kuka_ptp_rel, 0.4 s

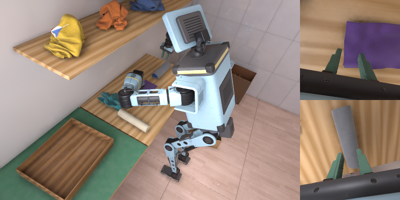R joints 87 63 -55 117 -104 98 137, 470 -332 172, 12 0 -99, 99 1 12, 30. L joints 101 30 -94 103 74 -79 67, 461 98 40, 0 -5 -100, -14 -99 5, 39. Torso joints 398. Base. Camera -139 1115 1149, 31 -65 -69, -85 -51 10

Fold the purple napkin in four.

R: PTP_REL {A1 -0.13, A2 2.23, A3 1.09, A4 -2.04, A5 0.56, A6 -1.10, A7 -4.01}
L: PTP_REL {A1 -1.72, A2 -0.71, A3 0.18, A4 -2.46, A5 -0.88, A6 0.67, A7 4.53}
